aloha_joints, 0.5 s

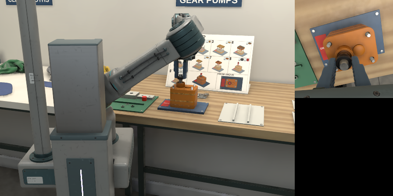R joints -70 -57 -78 109 -56 89 30, 339 -325 137, 0 0 -100, -46 -89 0, 27. Torso joints 447. Camera -1068 -212 492, 95 2 -31, 2 -100 -1
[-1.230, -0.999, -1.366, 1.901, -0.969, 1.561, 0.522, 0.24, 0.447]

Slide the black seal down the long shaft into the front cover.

[-1.235, -1.015, -1.398, 1.926, -0.990, 1.532, 0.532, 0.00, 0.446]
